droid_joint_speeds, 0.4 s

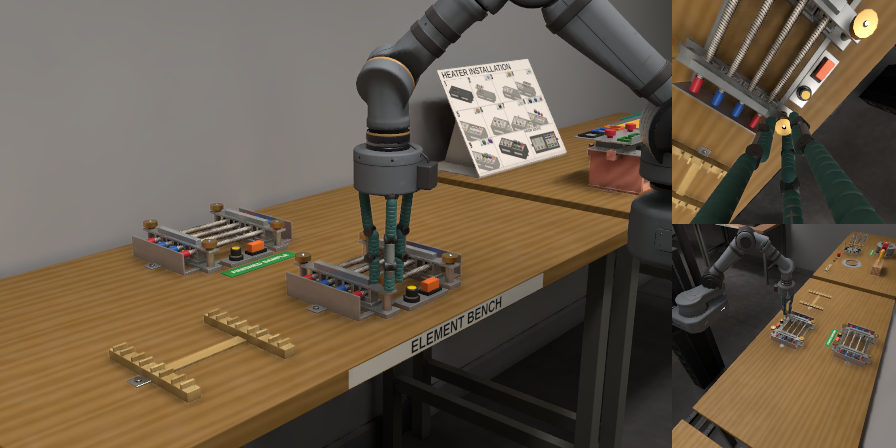R joints -78 47 39 96 -14 52 -150, 433 358 62, 0 -1 -100, -21 -98 0, 25. Torso joints 739. Base. Camera -287 1232 487, 66 -70 -29, -73 -68 -1

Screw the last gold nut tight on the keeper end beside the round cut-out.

[0.00, 0.00, 0.01, 0.01, 0.01, -0.03, 0.01, 1.00, 0.000, 0.000, 0.000, 0.000]
